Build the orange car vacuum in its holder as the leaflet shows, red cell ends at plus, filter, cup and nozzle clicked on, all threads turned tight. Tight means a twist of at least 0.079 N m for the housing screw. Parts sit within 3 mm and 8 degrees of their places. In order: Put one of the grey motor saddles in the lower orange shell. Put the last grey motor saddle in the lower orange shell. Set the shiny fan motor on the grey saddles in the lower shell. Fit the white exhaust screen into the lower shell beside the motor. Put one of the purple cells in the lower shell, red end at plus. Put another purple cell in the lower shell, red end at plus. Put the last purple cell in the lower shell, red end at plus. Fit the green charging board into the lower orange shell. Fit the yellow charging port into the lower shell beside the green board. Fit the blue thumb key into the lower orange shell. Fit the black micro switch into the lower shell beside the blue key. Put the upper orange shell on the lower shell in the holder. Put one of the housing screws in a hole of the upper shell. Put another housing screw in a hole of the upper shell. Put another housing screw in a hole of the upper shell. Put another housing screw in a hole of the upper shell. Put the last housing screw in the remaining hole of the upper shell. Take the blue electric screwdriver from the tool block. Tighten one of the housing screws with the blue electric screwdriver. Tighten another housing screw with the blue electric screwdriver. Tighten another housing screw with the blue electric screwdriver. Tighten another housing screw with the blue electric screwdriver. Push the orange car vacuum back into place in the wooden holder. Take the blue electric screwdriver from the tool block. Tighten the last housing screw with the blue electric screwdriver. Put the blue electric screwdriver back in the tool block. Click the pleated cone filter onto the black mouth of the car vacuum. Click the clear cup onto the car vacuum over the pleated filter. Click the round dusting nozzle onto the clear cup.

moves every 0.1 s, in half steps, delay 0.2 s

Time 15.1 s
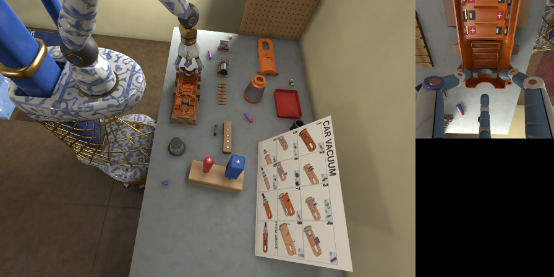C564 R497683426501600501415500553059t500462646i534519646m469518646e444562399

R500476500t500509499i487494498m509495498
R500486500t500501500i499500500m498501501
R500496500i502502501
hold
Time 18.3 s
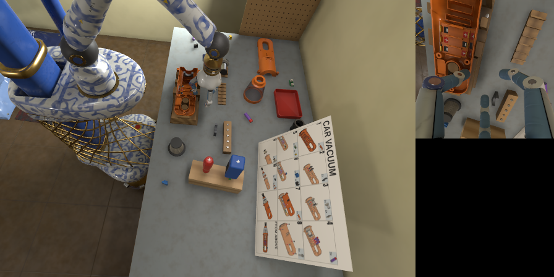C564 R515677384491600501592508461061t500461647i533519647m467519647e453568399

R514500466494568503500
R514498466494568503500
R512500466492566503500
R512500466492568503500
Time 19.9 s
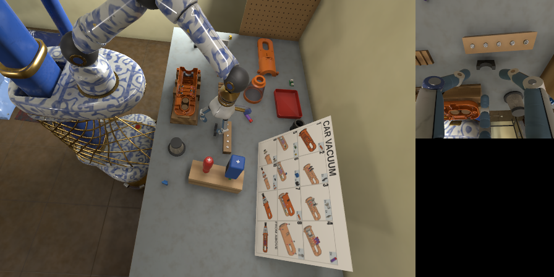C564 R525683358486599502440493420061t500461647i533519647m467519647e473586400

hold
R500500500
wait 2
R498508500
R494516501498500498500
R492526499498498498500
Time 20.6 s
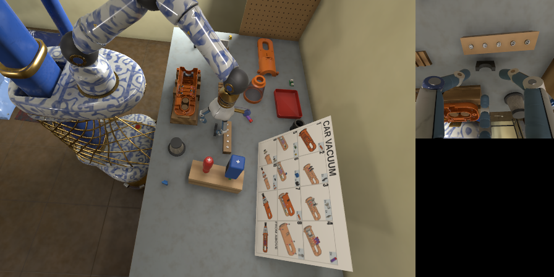C564 R525684358486599502440493420061t500461647i533519647m467519647e473587399

R492530499
R494530499
R496522500
R498514500
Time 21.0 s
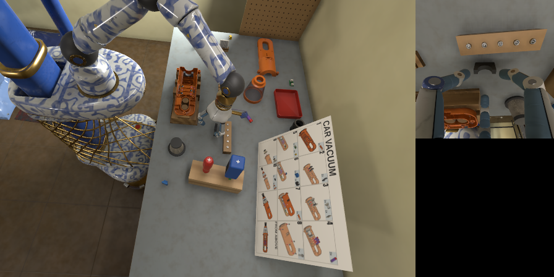C564 R523689358486599501441493420061t500461647i533519647m467519647e474588400

R500508500
R500504500
hold
hold
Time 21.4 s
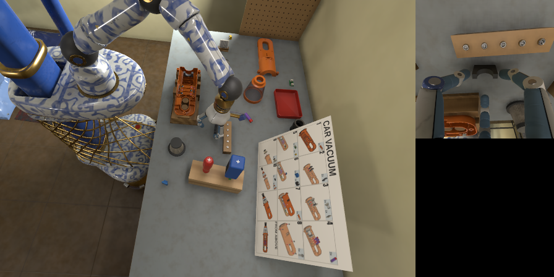C564 R523693358486599501441493420061t500461647i533519647m467519647e475589400

Rt500503500i498499500m502498500
Rt500505500i496497500m504497500
Rt500505500m504497500
Rt500505500i496497500m505498500
Rt500505500i496498500m505498500
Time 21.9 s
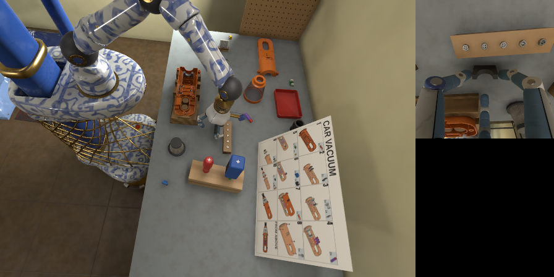C564 R523693358486599501441493420055t500465647i531518647m469518647e475589400

Rt500502499i497499499m502499499
Rt500504499i493496498m505497498
Rt500505498i492494497m506496497
Rt500506498
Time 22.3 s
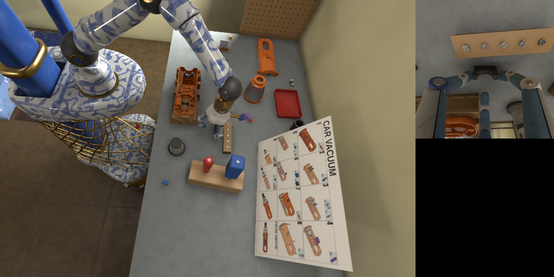C564 R523693358486599501441493420048t500468647i528517647m473516646e475589400

R500494500t500508498i493493498m505497499
R498488500i494492498
R498476502502496500500
R497466506502490500500i494491497
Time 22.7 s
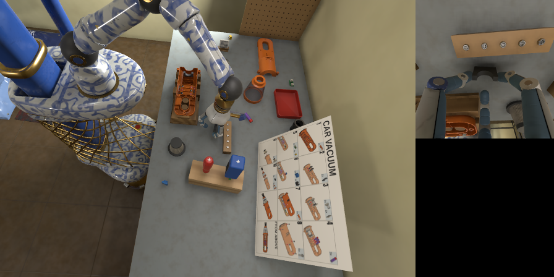C564 R523692358486599501441493420041t500469646i526518646m480512644e475589400

R490460521504476498500
R482460536506458495500
R479464547505444493500
R478470553507438493500
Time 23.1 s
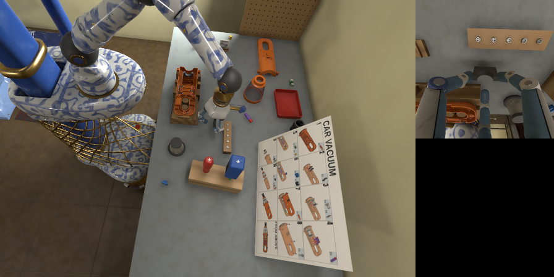C564 R521685361488599501452495412040t500469646i526518646m481511644e471584400

R476472555508436495500
R474474555506436495500i495490497
R470476560506436495500
R467478564506436495500
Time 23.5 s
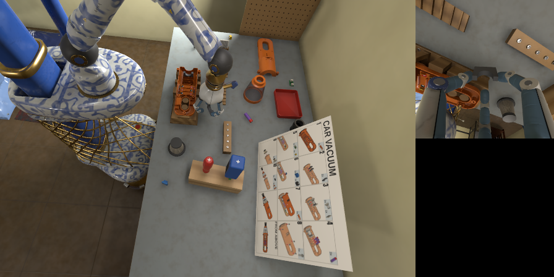C564 R516678373492600502498502400040t500469646i526518646m481511644e460573403

R465484568506438495500
R462488575508442497500
R459490581508442501500
R455494586508444501500
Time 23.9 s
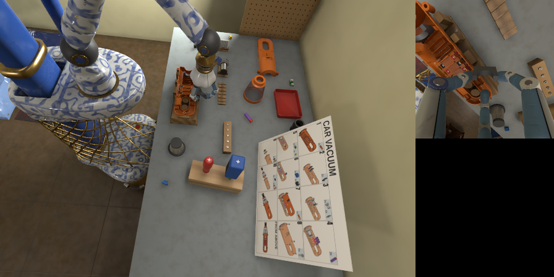C564 R509674387496600503544504410041t500469646i527517646m481511644e448565404

R453500586508446501500
R457508579508450501500
R472520553506466499500
R487530526504484500500
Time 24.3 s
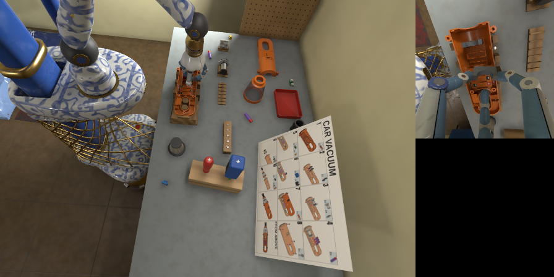C564 R498674405494600506577509437041t500469646i527517646m481511644e439561405

R495524509504494502500
R498512502502498502500
R500504500
hold
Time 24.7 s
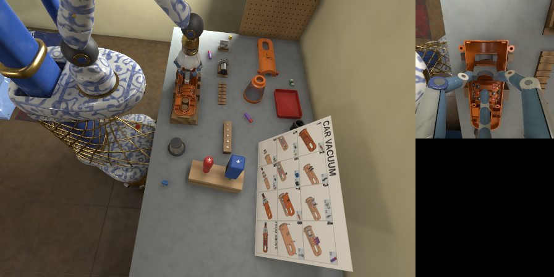C564 R495679411493599508584511447041t500469646i527517646m481511644e439561406

hold
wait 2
R500504498
R500508496
R500508496i495490498
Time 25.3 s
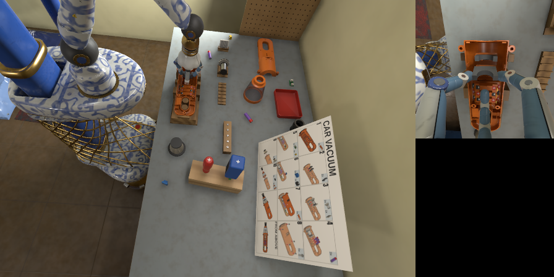C564 R495679411493599508584511447041t500469646i527517646m481511644e440561406

R500508496
R500510496
R499510494
R500506496
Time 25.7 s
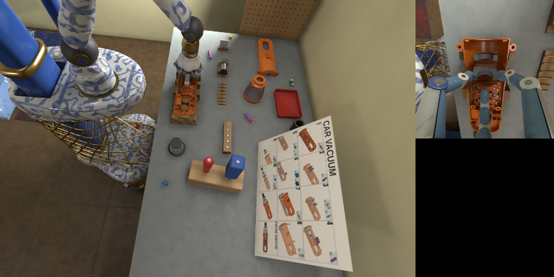C564 R495681410493599508584511447041t500469646i528516647m481511644e441562406

R502504496
R502502496i492492497
R504502496
R504502498498502498500e503502510
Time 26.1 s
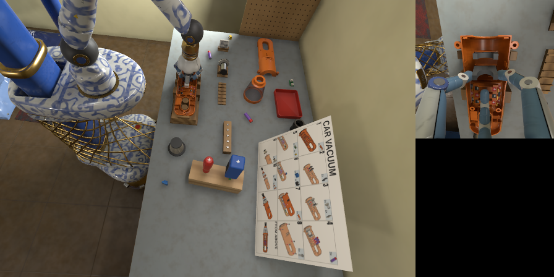C564 R495683409493599508584511447041t500469646i529516647m481511644e442562406

R504500500496502498500
R500500504488500497500
R497500508477500495500
R495500513473502493500
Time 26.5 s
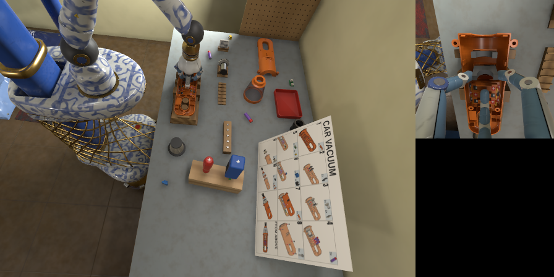C564 R496683409493600507584509446041t500469646i528516647m481511644e443562407

R495500513475502493500
R497504508483500496500
R497506506492500497500
hold
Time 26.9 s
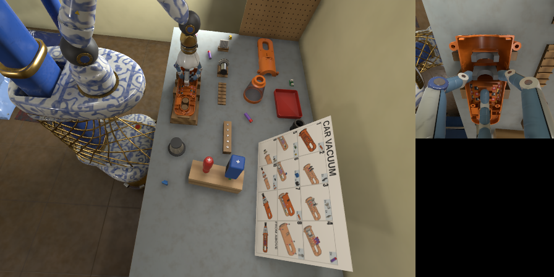C564 R496683410498599489584496445041t500469646i528516647m481511644e440562414

hold
hold
Rt500503499i496495499
Rt500501500i500500501
Rt500499500i501500500m499501500
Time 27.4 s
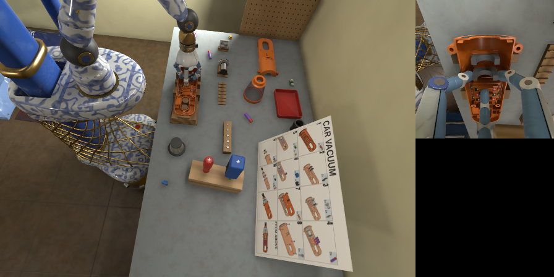C564 R495684411500599486584492446041t500469646i528517647m481511644e439563416

Rt500498500i502500500m498501500
Rt500497500i502500499m497502500
Rt500497500i503501500
Rt500496500i504502500m497502501
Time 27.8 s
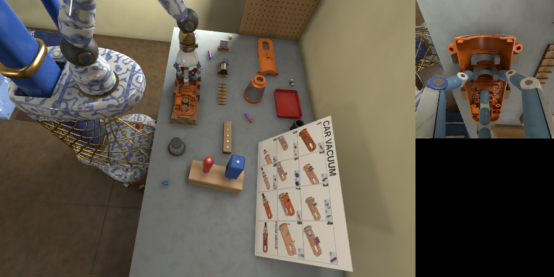C564 R495684411499599486584493446044t500467647i529518647m480512644e439563416

Ri505502500m498501500
Rt500496500m498501500
Rt500496500i506502500
Rt500496500i506503500
Rt500495500
R500498502t500495501i506504501
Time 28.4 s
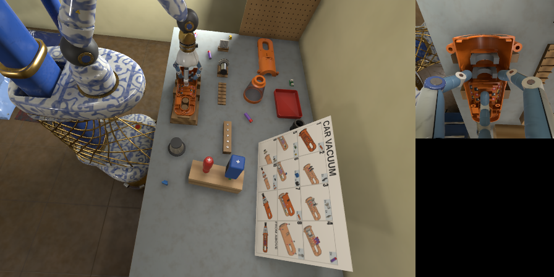C564 R495684411500599486584492446049t500465646i531518646m476514644e439562416

R500494502i507504501
R498486502
R498474502i507504501
R500468502t500497501i501501501
R500472502t500502500i497498500m492504502
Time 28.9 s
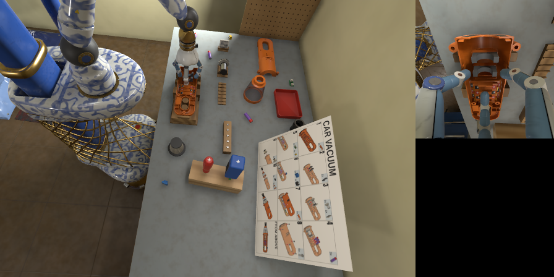C564 R495682411500599486584492446056t500461646i536521646m476514644e438562415

R500482502t500503500
R500492500i495497500
Rt500503499i496498499m502499500
Rt500501500i498499500m499501501
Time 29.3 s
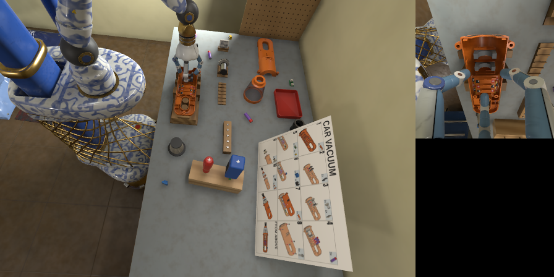C564 R495676412500599486584492446058t500462647i534520647m470517646e435560413

hold
R506500503500494502500t500494500i505503500m493504500
R519498512500484504500t500488500i510505500m489507500
R537496522502468504500t500487500i512506500m488507500
R554494530505450506500
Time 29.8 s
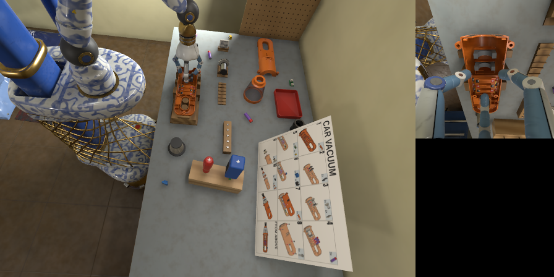C564 R496676412499599486585493447058t500463647i532519647m468518647e435560413

R565494537507440507500
R567494541507438507500
R569494541507436505500t500499500
R569494541506436503500
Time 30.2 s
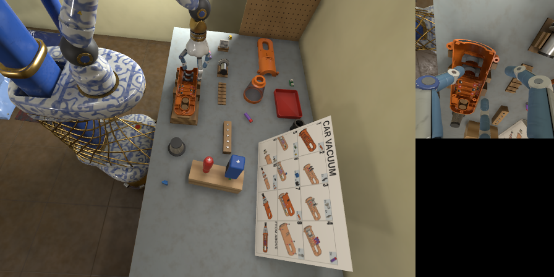C564 R506675418499599488598499478084t500450647i544525647m457525647e443564415

R569494541506436503500
R567494541506436503500
R569494541508436501500
R569494539508436501500
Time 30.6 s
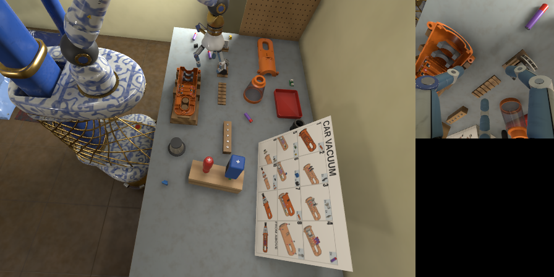C564 R521674428498600492596504526085t500449647i544525647m457525647e453571416

R567498539506436499500
R567506539506438499500
R554518532506452499500
R530532517504474500500
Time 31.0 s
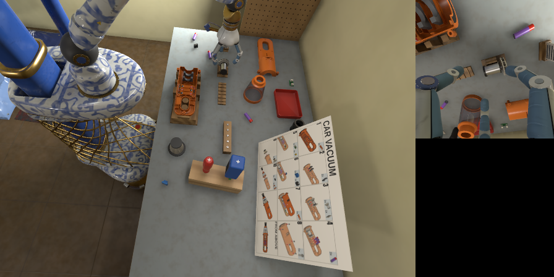C564 R536673437499600497573503569085t500449647i544525647m456525647e465580416

R509532507502490498500
R502520502502496498500
R500508500
hold
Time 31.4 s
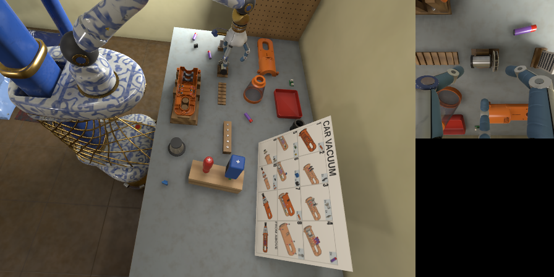C564 R544679441499600500554501584085t500449647i544525647m456525647e472588417

hold
hold
R500510500
R500520500500500498500
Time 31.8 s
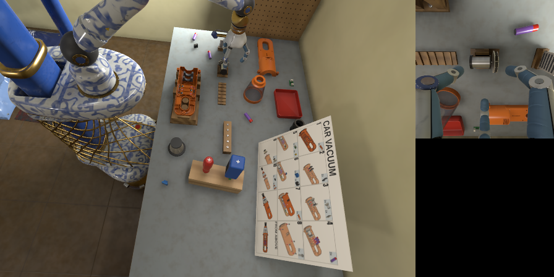C564 R544680441499600500554500584085t500449647i544525647m456525647e472588416

R500534498
R500542498
R500540500
R500532500
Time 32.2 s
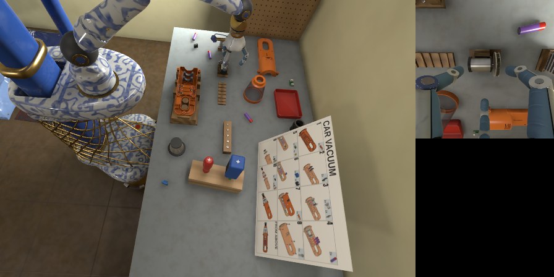C564 R544686441500600500554500584085t500449647i544525647m456525647e473590417

R498520500
R500510500
R500504500
hold
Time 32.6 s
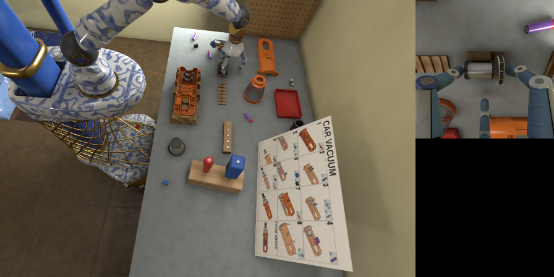C564 R544692441500600500554500584085t500449647i544525647m456525647e475592417

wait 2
Rt500506500i495498500m504498500
Rt500510500i491495500
Rt500505500i495498500m504498500
Rt500500499i496498500m504497500
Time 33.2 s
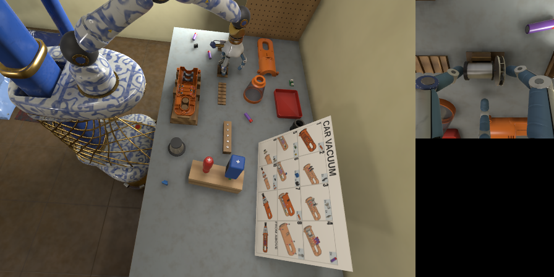C564 R544692441500600500554500584084t500450647i544525647m457525647e475593417

Rt500499500i501500500m504497500
Rm504497500
Rt500506500i494496499m505497499
Rt500511498i487492497m511494497
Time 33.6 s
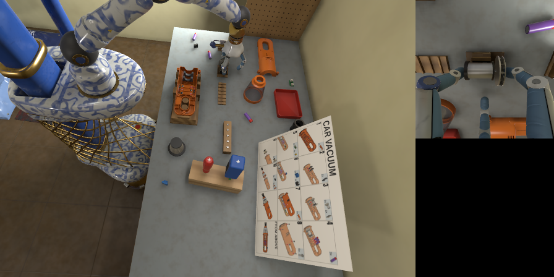C564 R544692441500600500554500584074t500454646i539523647m462522647e475593417

Rt500516497i481489496m516491496
Rt500514497
R502496500t500517497i481486495m510495497
R502492500t500515497i485486496m503498499
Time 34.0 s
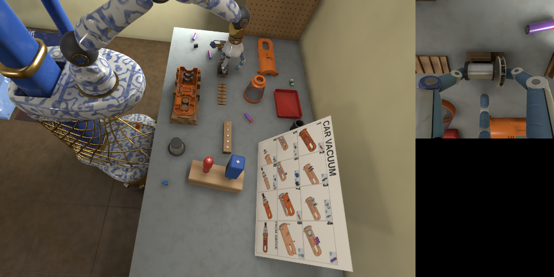C564 R544692441500600500554500584063t500457646i537523646m472516644e475593417

R500484498t500511498i490488497m497502501
R496474496t500508499i494488499m492504503
R483464490502500500500t500506499i497488499m491505503
R461458478506500499500t500505499i498490499m492505502
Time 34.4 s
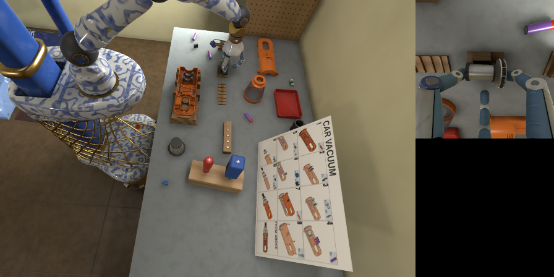C564 R544691441500600500553500584056t500458646i534525646m480512642e474592417

R437456463508500499500t500504499i498492499m494504501
R414458451512500501500t500506499i495492498m498502500
R401460445514500500500t500510498i490489497m504498499
R399462441514500500500t500515497i484486495m511494497
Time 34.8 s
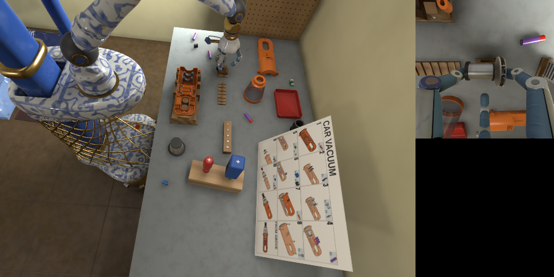C564 R536682437501600504554496584065t500456647i537523647m470517645e466581412

R397466441514500502500t500517497i482485495m512493497
R397472439514500502500i483484495
R416488451510500503500t500512498i489484497m500499500
R453512473506500503500t500509498i494485498m494503502
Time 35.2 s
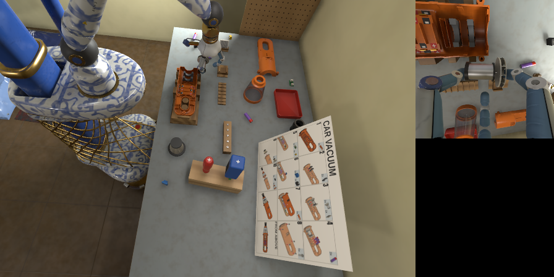C564 R514674424502599515554486583058t500458646i535524646m478513643e448564400

R481522490t500507499i496487499m491505503
R493516495t500505499i497490499m491505502
R496506498t500505499i497492499m493504501
Rt500504499i497494499m495503501
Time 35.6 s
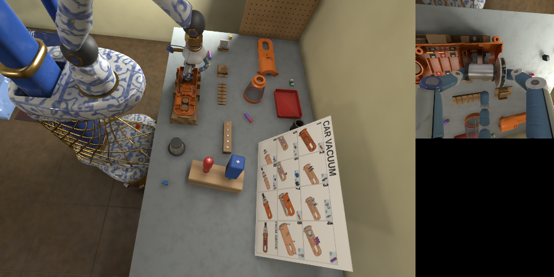C564 R502675418502598520554482582060t500457647i536524647m476514644e439560396

Rt500508499i493491498m500501500
Rt500512498i487488496m506496498
Rt500516496i481485494m512493496
hold
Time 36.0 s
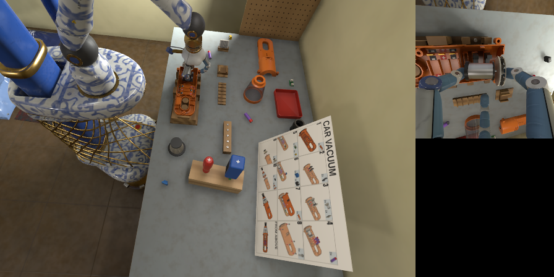C564 R502676417501598520554482582066t500457647i538523647m470518646e440561396

Rt500514497i485484496m505497499
Rt500510498i492484497m497502501
Rt500508499i496486499m493504503
R500502500500498500500t500505499i498489499m491506503
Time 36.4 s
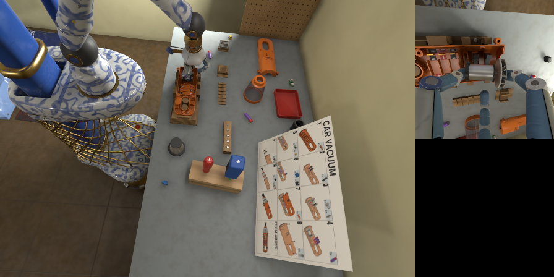C564 R502676417501598520554482582055t500458646i534525646m480512642e440561396

R498508502502494500500t500505499i498492499m492505502
R498510502502492500500t500504499i497494499m494504501
R498512502502492500500t500508499i492491498m499500500
R498512504t500512498i486488496m507496498
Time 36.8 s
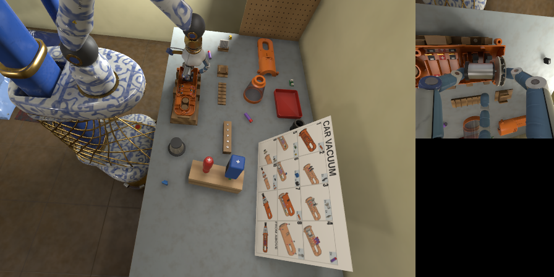C564 R501677418500598521552482584065t500456646i538523647m471517645e441561396

R500512502t500516497i481485494m512493496e507504507
R500510502t500516497
R499504506t500514497i486484496m505497499
R499500506t500510498i493484497m497502501
